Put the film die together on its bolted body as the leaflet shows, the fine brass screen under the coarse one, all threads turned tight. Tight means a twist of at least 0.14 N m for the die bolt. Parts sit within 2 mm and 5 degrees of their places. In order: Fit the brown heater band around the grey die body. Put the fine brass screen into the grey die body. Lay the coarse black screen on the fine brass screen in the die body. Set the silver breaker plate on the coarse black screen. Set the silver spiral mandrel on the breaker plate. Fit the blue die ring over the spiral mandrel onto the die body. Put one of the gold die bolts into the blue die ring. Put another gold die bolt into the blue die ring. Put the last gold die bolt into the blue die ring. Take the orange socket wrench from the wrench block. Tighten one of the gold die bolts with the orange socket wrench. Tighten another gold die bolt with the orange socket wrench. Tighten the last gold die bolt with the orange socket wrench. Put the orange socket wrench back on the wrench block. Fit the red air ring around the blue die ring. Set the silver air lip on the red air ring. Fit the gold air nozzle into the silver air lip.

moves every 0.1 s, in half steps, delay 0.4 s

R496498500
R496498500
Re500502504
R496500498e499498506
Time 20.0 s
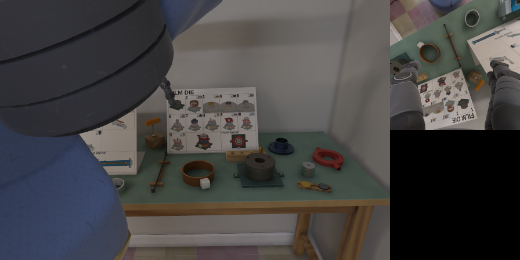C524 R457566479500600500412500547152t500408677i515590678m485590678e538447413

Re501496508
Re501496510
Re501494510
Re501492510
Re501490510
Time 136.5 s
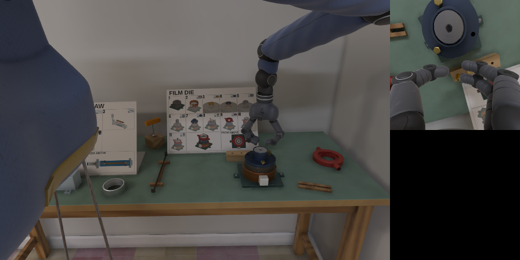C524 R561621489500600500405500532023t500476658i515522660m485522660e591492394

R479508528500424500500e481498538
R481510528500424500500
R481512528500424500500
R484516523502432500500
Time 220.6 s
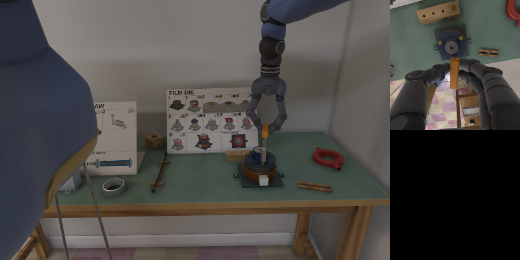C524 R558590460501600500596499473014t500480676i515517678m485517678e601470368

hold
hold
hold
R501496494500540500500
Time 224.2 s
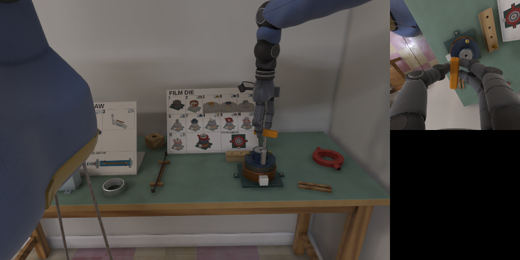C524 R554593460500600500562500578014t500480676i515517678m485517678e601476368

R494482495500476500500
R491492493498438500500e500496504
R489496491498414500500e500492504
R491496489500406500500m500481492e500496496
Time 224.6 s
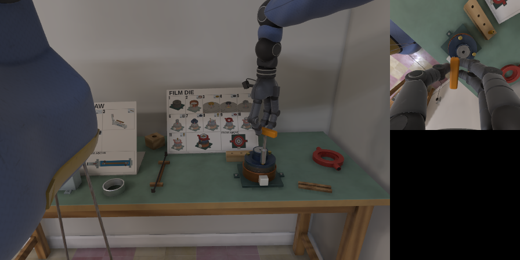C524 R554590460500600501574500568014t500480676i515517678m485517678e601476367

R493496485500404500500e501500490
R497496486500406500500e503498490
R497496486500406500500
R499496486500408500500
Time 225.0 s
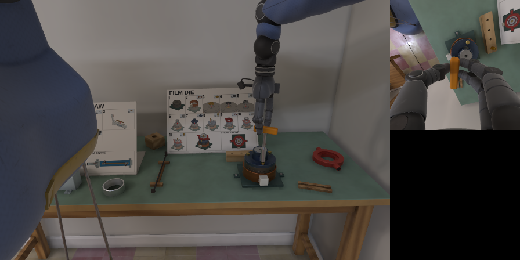C524 R553590458500600500525500597014t500480676i515517678m485517678e601474367

R501496486500408500500
R503496488500408500500
R505496490500408500500e501496486
R507496493500406500500e503494490
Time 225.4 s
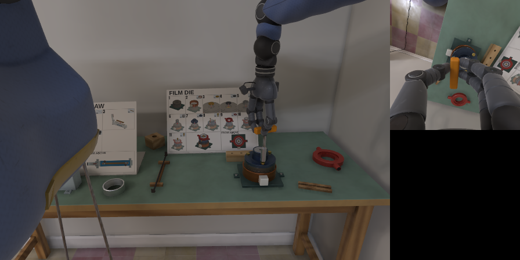C524 R553590456500600500456500590014t500480676i515517678m485517678e601474365

R507496493498408500500e503496492
R508496495500408500500e501498492
R510496497500408500500
R510494499500408500500
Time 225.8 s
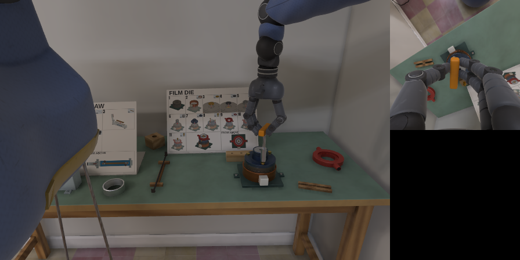C524 R555590454500600500408500539014t500480676i515517678m485517678e602474362

R508496499500408500500
R508496501500408500500
R508496503500406500500e500494500
R505496506500408500500e502492502
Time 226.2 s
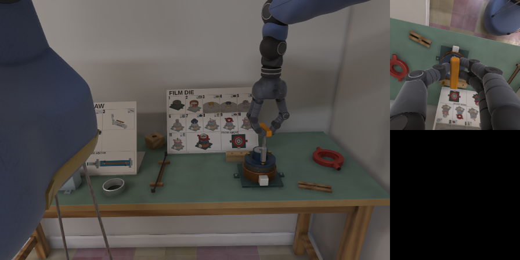C524 R557590454500600500404500471014t500480676i515517678m485517678e602473361

R503496508500408500500
R501496510500408500500
R501494510502408500500
R499496510502406500500e497492508
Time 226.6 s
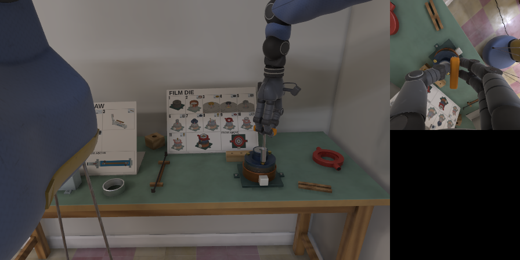C524 R559590455500600500446500416014t500480676i515517678m485517678e602472361

R497496510500404500500
R493494511500404500500
R491496509500404500500
R491496507500404502500
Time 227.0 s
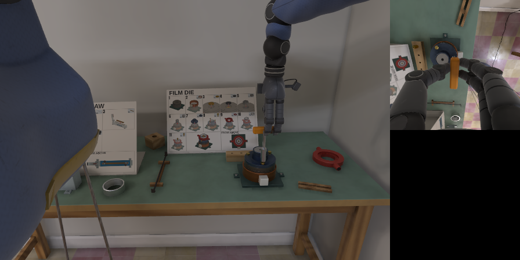C524 R560590457500600500514500401014t500480676i515517678m485517678e602472363

R490498505500404502500e497494510
R488498505502410500500e497494510
R490496503500444500500e502498504
R496496498500480500500e498498504
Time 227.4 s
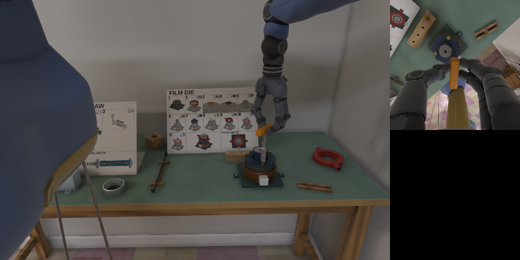C524 R559590460500600500576500436014t500480676i515517678m485517678e601472366

R498496498
hold
R496496498
R496502498
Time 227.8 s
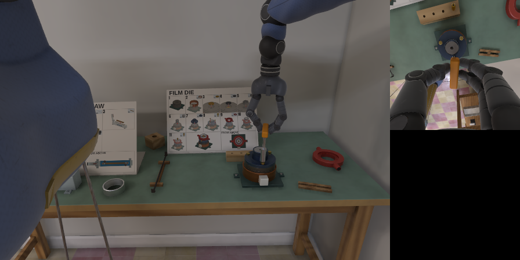C524 R558590460500600500597500474014t500480676i515517678m485517678e601470368

R496504498
R498506498
R498506498
hold
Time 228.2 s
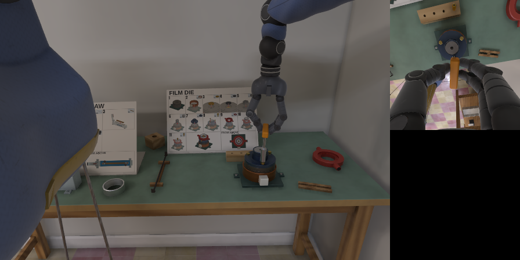C524 R558591460500600500597500474014t500480676i515517678m485517678e601470368

hold
R496496498
hold
R498496498500506500500
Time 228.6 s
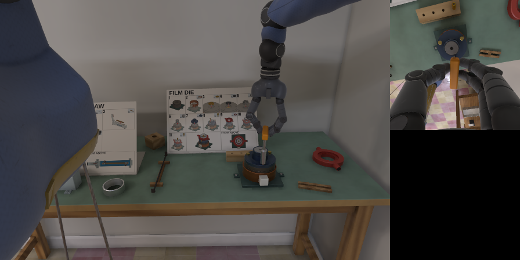C524 R558593460500600500597500474014t500480676i515517678m485517678e601471368

R503496494500540500500
R505496490500578500500
R505496490500594500500
R505496488500598500500
R503496488500596500500
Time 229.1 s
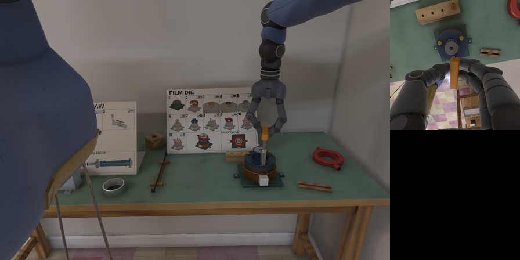C524 R558593460500600500592500462014t500480676i515517678m485517678e601471367

R499496488500594500500
R497496486498592498500e503496492
R497496488498592498500e502494496
R495496490500592500500e501500490
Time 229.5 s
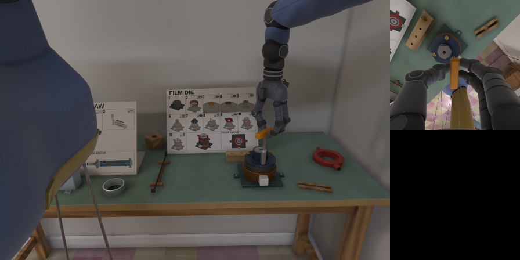C524 R560593458500600500544500410014t500480676i515517678m485517678e601473364

R491496487500594500500e503506488
R491496487500594500500e499506490
R489496491500592500500e503504494
R487496491500592500500e502504496
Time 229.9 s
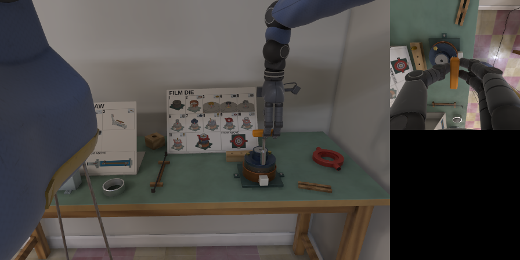C524 R560593456500600500475500403014t500480676i515517678m485517678e602473362

R487496493500592500500e502504498
R486496497500594500500e502504500
R486496499498594500500e499504506
R486496499498592500500e499504506
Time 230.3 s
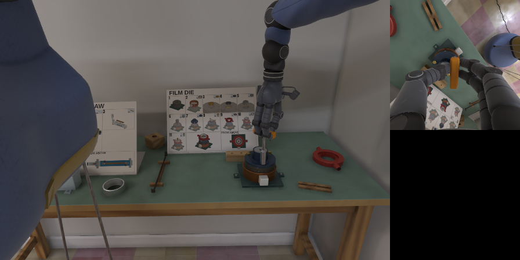C524 R558593454500600500418500442014t500480676i515517678m485517678e602474361

R486496501500592500500e502502504
R486496503500592498500
R488496505500592498500
R489496507500592500500
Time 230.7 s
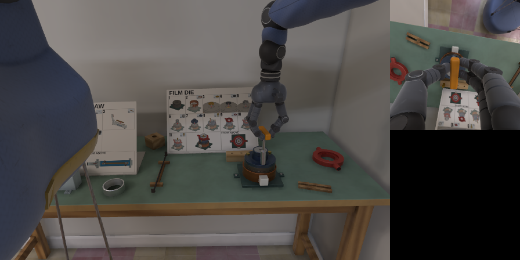C524 R556593453500600499400500509014t500480676i515517678m485517678e602474362

R491496509500594500500
R493496507500594500500e499502508
R495496508500592498500e499496510
R497496510500592498500
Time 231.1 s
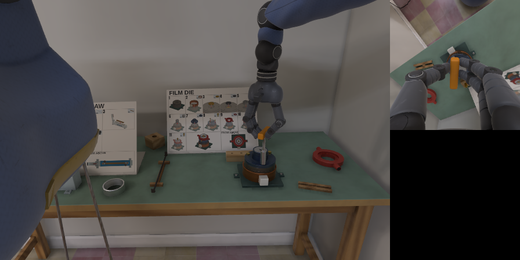C524 R553593455500600500430500572014t500480676i515517678m485517678e601475364

R499496510500596500500
R501496510500596500500
R503496508500596498500e500502504
R503496506500596498500e499498506
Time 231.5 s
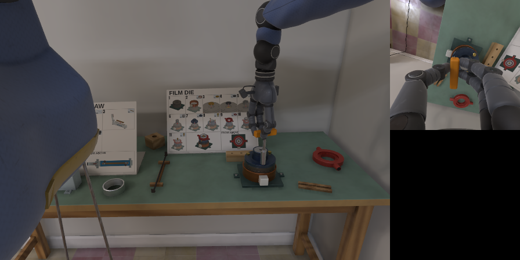C524 R553593457500600500494500600014t500480676i515517678m485517678e601475367

R504492504500576498500
R500488502500536500500
R498484498
R496480498
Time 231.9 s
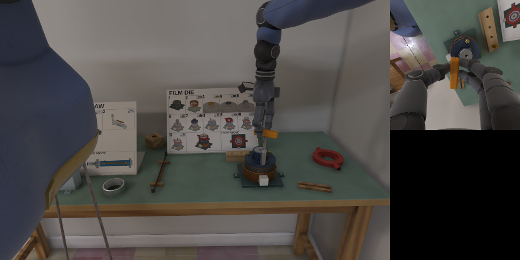C524 R554593460500600500562500578014t500480676i515517678m485517678e601476368

R494484495500478500500
R491492493500440500500
R491496491500412500500
R491496489500404500500e501494492
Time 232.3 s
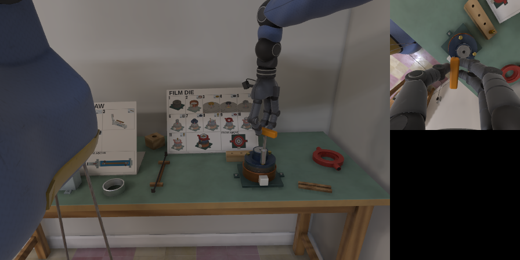C524 R554591460500600500574500567014t500480676i515517678m485517678e601475368

R493496487500404500500
R495496488500406500500
R497496486500408500500
R499496486500408500500
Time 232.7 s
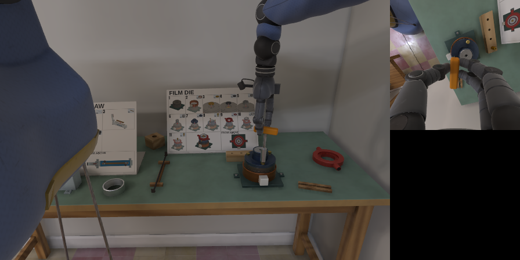C524 R553590458500600500525500597014t500480676i515517678m485517678e601475367

R501496486500408502500e503496486
R503496488500408502500e503492486
R505494490500408500500e501496490
R505496490500408500500e501500490
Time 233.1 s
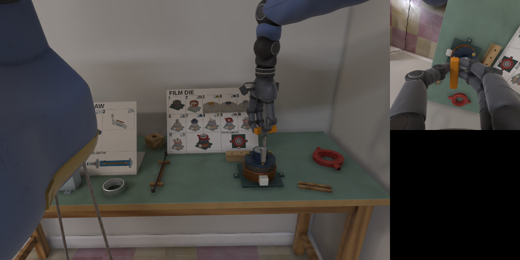C524 R553590456500600500456500590014t500480676i515517678m485517678e601475364

R507496493500408500500
R508496495500408500500
R508496497500408500500
R508494499500408500500
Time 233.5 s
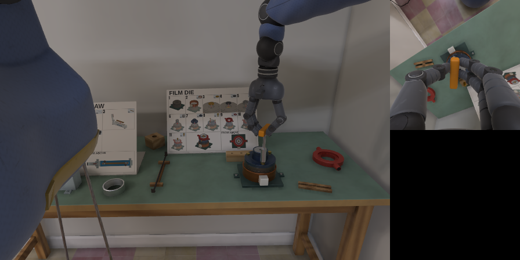C524 R554590454500600500408500540014t500480676i515517678m485517678e602474362

R508496501500406500500e498494498
R508496501502408500500e501492494
R508494505502408500500
R508496505500408500500
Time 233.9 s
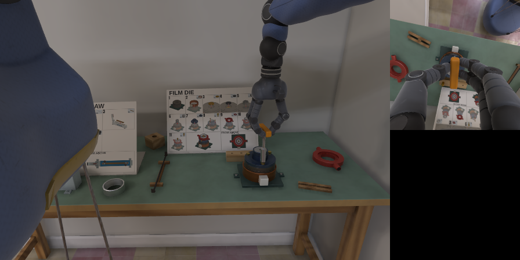C524 R557590453500600499404500471014t500480676i515517678m485517678e602474361

R505496508500408500500
R503496508500408500500e499496506
R499496508502406500500e500494504
R497494510502406500500e497498508
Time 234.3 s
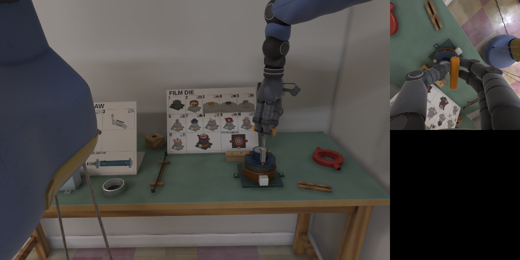C524 R559590455500600500446500416014t500480676i515517678m485517678e602473361

R497496508500408500500e499498510
R495496510500408500500e497498514
R493496509500406500500e497498514
R491496509500404500500e499500510
